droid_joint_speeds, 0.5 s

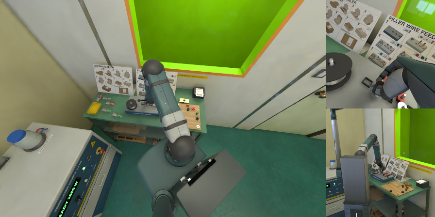R joints 12 58 109 -28 31, 620 -90 964, 20 27 -94, 80 -60 0, 4, tips 20 34 123, 17 60 124, 7 45 63. Torso joints 857. Base. Head -35 56. Camera 0 135 1796, 46 -32 -83, -57 -82 0

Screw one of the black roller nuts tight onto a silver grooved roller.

[-0.01, 0.00, -0.01, 0.00, 0.00, 0.89, 0.002, -0.039, 0.008, -0.007, 0.043, 0.012, 0.000, -0.002, 0.002, 0.000, 0.000, 0.000, -0.003, 0.00, 0.00]
